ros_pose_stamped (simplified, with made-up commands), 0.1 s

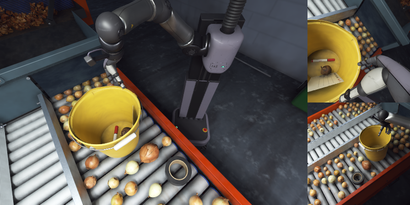R 448 -453 1254, 28 27 -92, -61 -69 -39, 76, tips 13 -5 105, 18 84 106, 3 84 106, -11 84 102. Camera 802 -263 1620, -60 -10 -79, -13 99 -3
pose: {position: {x: 0.4485, y: -0.4535, z: 1.2538}, orientation: {x: -0.916, y: 0.348, z: -0.085, w: 0.179}}
gripper: {position: 0.0764}
thumb: {thumb_x: 0.0127, thumb_y: -0.0049, thumb_z: 0.1049}
index: {index_x: 0.0178, index_y: 0.0841, index_z: 0.1055}
middle: {middle_x: 0.0034, middle_y: 0.0840, middle_z: 0.1058}
ring: {ring_x: -0.0108, ring_y: 0.0840, ring_z: 0.1021}

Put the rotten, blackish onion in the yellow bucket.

pose: {position: {x: 0.4468, y: -0.4523, z: 1.2590}, orientation: {x: -0.916, y: 0.348, z: -0.083, w: 0.179}}
gripper: {position: 0.0758}
thumb: {thumb_x: 0.0128, thumb_y: -0.0050, thumb_z: 0.1051}
index: {index_x: 0.0178, index_y: 0.0840, index_z: 0.1056}
middle: {middle_x: 0.0034, middle_y: 0.0838, middle_z: 0.1058}
ring: {ring_x: -0.0107, ring_y: 0.0842, ring_z: 0.1020}
